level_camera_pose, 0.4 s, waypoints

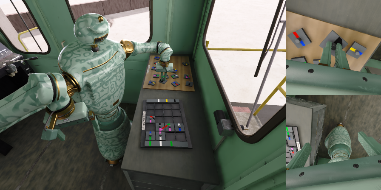R -247 412 250, 0 100 1, -96 0 -28, 110. L 119 585 773, -1 100 -1, -99 -1 11, 11. Base. Camera 662, -3 69 72, 100 5 0
R438603312500600501404500472110 L530646443499600499401499511011 B500500500

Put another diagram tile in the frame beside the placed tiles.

R438603312500600501404501472110 L524646406500600500401500486000
